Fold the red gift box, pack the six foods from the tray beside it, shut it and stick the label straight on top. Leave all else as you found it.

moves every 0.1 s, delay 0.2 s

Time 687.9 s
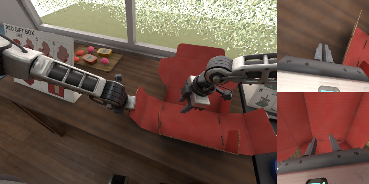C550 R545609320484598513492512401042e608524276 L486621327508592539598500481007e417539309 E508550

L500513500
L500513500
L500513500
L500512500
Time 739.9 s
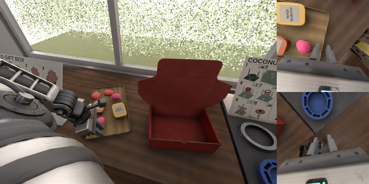C541 R599597251512598513574500433030e615529176 L462619321531594511517506402022e398515303 E542540

hold
hold
L500500500
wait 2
L499496507498493502500e505495503
L498492514495487504500e509491507
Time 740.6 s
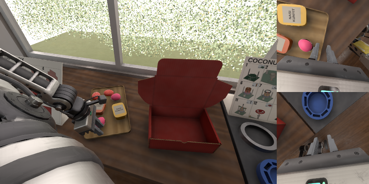C541 R599597251512598513574500433030e615529176 L461616321529595510517505402025e401508304 E542540

L497491517494484506500e508492507
L497491518495484506500
L497490518496483506500
L498489519496483506505
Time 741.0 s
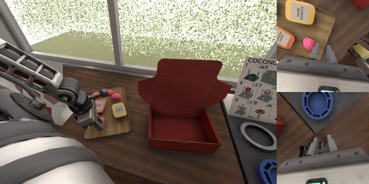C541 R599597251512598513574500433030e615529176 L461614326522597509533501405025e404505306 E542540

L498488521496484505500
L497487522496484505504
L497486523497483506500
L498486524498483507505
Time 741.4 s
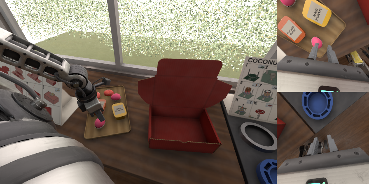C541 R599597250512598513574500433030e615529176 L460609334512599507555499416030e404506308 E542540

L497484527498483507500
L497482530498483506507
L497480535499484506500
L497479538500484507508
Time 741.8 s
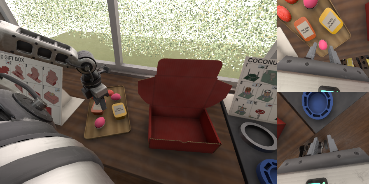C541 R599597251512598513574500433030e615529176 L458602345501600504574502433039e405510311 E542540

L497480536500487506500
L497482532500490504500
L496484531501491504511
L495487533501492504500e517574516
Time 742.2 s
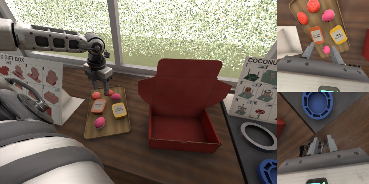C541 R599597251512598513574500433030e615529176 L457593360491600502587509452054e406521317 E542540

L496492536500492503500e529560519
L499497538500493503505e534534521
L499512538501495504500e531517519
L498527537501496503500e526508515
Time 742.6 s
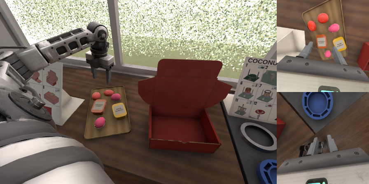C541 R599597250512598513574500433030e615529176 L456588375487599501592512464065e414547324 E542540

L498540531501498502500e519504510
L498547523
L498551518502500501500
L498546514503494501500
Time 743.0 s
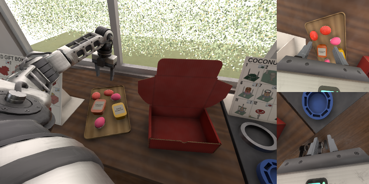C541 R599597251512598513574500433030e615528176 L455598389484599498594515470070e425552330 E542540

L499526508506477501500
L499508503509460500500
L499500501510453500500
L500500501509452500500
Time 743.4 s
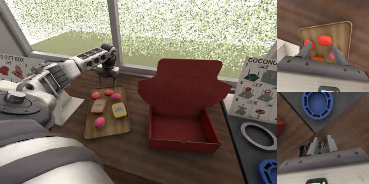C541 R599597250512598513574500433030e615529176 L455615395483598499597517486070e431558331 E542540

L500500501509452500500
L500500500509451500500
L500500500509451499500e502508498
L500500500508453499500
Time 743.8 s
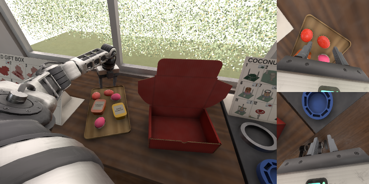C541 R599597250512598513574500433030e615529176 L455616395483598500582514555070e431559331 E542540

L500500500507458500500
L500499501506466500500
L500500500504476500500
L500501500503485500500
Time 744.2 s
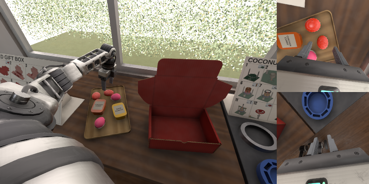C541 R599597251512598513574500433030e615528176 L455615395483599500528505596070e432562330 E542540

L500501500502493500500
hold
hold
hold
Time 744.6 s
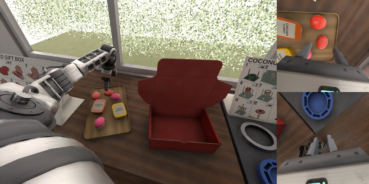C541 R599597251512598513574500433030e615528176 L455616395483599501502500600070e432562330 E542540

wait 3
L499509499500501500500
L497519498500502500500
L497523498
L498520499500501500500
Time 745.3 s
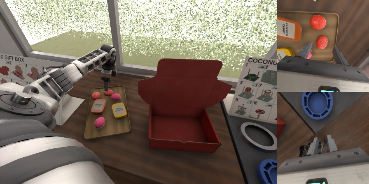C541 R599597251512598513574500433030e615529176 L455617395483599501503499600070e432563330 E542540

L499518500
L499516500
L499510500
hold
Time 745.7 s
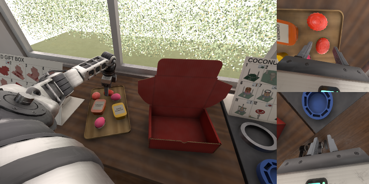C541 R599597251512598513574500433030e615528176 L454626395483599501505500600070e433565329 E542540

L500500500
L500500500500500500474
hold
hold
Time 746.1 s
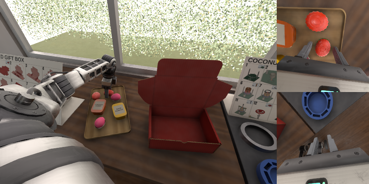C541 R599597251512598513574500433030e615528176 L453628395483599501505500600070e433566329 E542540

hold
hold
L501500500500500500495
hold
hold
